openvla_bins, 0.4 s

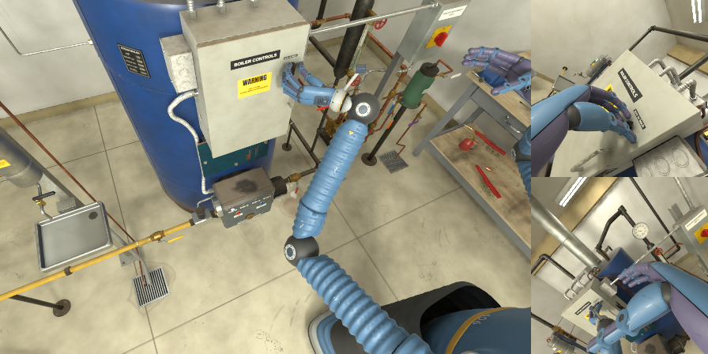R 503 -242 660, -100 -4 -1, 3 -83 56, 116, tips 15 -27 139, 23 111 142, 6 111 142, -11 111 137. L 89 -323 848, -44 -79 44, 90 -38 21, 24, tips 13 -19 145, 27 -57 141, 6 -60 142, -11 -61 137. Camera 1998, 7 -52 -85

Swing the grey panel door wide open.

128 129 127 128 128 128 255 128 128 128 128 128 128 128 128 128 128 128 128 144 165 127 122 131 135 59 129 125 128 127 128 128 128 130 128 127 130 128
